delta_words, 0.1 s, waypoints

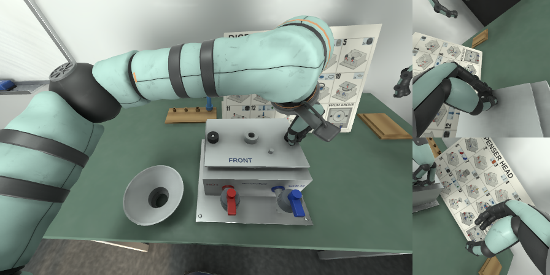R 358 166 219, 0 100 0, -28 0 96, 31, tips 13 17 104, 20 61 105, 6 61 105. L 180 254 216, 0 100 -1, -87 -1 -50, 13, tips 20 -26 104, 21 -48 107, 7 -56 105. Base. Camera 387, -4 75 66, 100 6 0

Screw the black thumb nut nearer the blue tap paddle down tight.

R left 1 up 1 tipaway 0 open 1t500500500i500501500m500500500 L left 1 away 5 ccw 21 open 5t497505500i499493499m500497499 B500500500
